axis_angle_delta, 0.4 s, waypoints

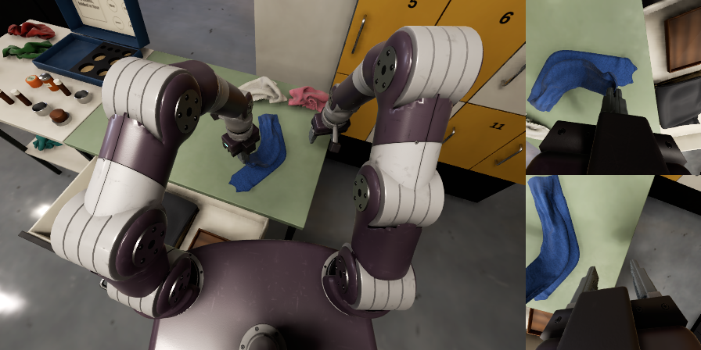R 498 -195 260, 27 0 -96, 13 -99 4, 60. L 422 58 254, 1 -1 -100, -64 77 -1, 3. Base. Head 0 60. Camera 9 -1 864, 50 0 -87, 0 -100 0

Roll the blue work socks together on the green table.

right position: 0.0 0.0 0.0
left position: -0.1 0.1 -0.5; rotation: -0.71 -0.06 0.70 0.1; gripper: 0.0
base: 0.0 0.0 0.0
